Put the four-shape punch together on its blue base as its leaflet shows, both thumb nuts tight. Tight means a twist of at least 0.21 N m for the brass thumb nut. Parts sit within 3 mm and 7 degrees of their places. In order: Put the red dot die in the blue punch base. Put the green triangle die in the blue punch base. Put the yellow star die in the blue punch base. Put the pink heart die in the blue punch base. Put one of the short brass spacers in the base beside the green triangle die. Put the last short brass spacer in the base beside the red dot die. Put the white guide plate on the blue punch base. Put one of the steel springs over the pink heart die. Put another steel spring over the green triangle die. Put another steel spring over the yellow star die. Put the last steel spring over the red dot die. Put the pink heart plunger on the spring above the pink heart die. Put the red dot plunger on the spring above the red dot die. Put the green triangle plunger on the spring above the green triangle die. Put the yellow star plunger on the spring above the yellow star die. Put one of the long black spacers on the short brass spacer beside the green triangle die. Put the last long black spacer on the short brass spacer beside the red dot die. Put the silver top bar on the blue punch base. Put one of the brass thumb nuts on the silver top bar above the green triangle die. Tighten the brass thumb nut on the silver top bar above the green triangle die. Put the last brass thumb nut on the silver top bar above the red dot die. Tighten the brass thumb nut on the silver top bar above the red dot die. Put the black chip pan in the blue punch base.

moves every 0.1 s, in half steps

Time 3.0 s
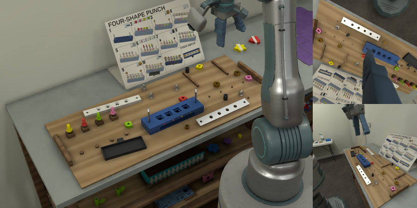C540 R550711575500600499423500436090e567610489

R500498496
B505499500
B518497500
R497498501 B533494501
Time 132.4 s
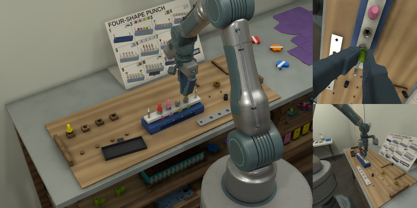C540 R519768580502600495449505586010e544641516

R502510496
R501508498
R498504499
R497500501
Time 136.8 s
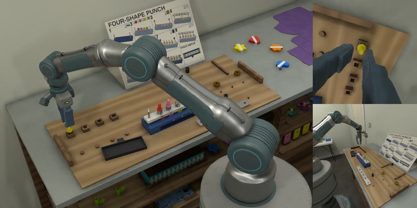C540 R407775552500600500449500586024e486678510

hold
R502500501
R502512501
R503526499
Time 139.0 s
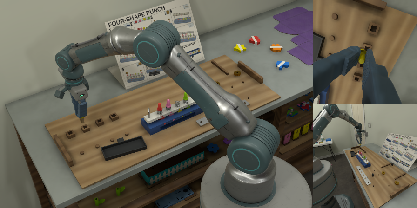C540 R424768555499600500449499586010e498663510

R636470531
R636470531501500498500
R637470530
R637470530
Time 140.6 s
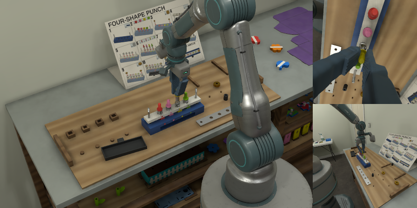C540 R511764574500600500449500586010e543638509

hold
hold
R500504500
R498510499
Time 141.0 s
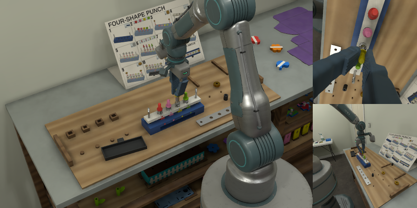C540 R511764574500600501449499586010e543638509

R498516499495498497500
R499518497491498496500
R501520498491500496500
R501516498
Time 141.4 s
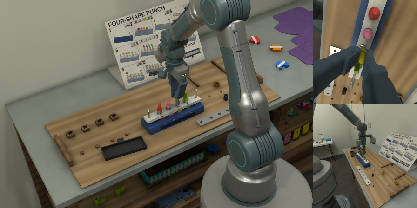C540 R510768575502600496449505586010e541641513

R502512496498500499500
R502508496
R500504500
hold
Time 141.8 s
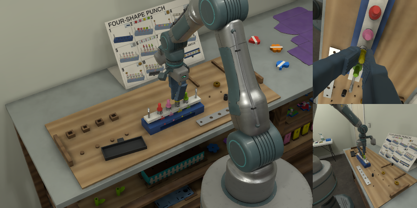C540 R510770574503600495449506586010e540642515

R499502502
hold
R500502500504500502500
R502498496507500503500
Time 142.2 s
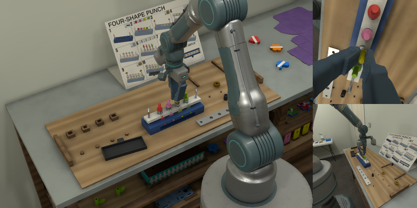C540 R510771575503600495449505586010e540642515

R503498495509500504500
R503498495509500504500
hold
hold
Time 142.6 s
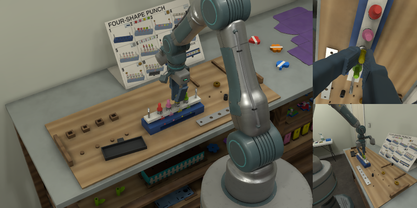C540 R510771574500600501449499586010e541640513

hold
R501502498
R501506498500500500510
hold
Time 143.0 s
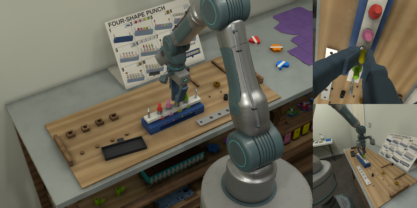C540 R510772574500600501449499586010e541641513

hold
hold
hold
R499496497
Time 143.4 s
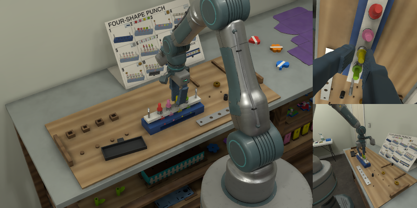C540 R510772574500600501449499586021e541641514

R498492499
R498470499
R506448501500498500509
R532436513502490501500
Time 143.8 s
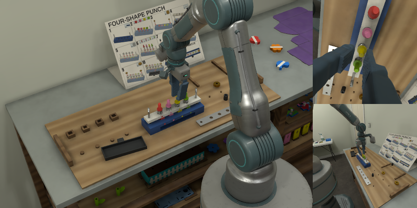C540 R511765575500600501447499585028e543639511

R564440528500480500500
R594472545500468500500
R610508553498456499500
R616530558499448497500
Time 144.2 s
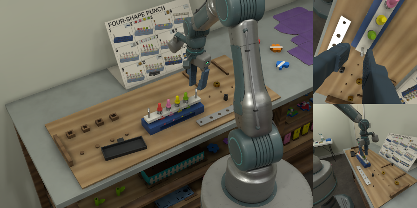C540 R528761583499600500431499572030e550638511

R619534557501444498500
R620534555501444498500
R615538552502448496500
R588560540502456496500
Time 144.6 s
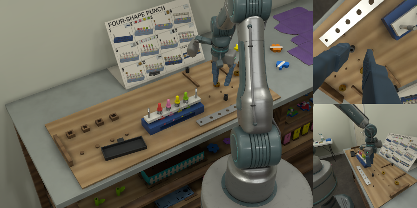C540 R554770596499600500407499536030e559643522

R557580525501466498500
R526576510501482498500
R508556502
R499528497
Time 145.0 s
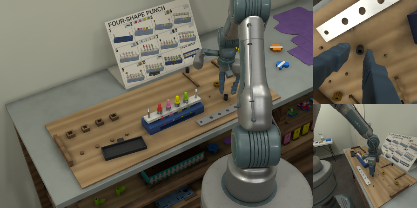C540 R560783598499600499403499525030e562650533

R499508497
hold
hold
R501520498
R501538498501498498500
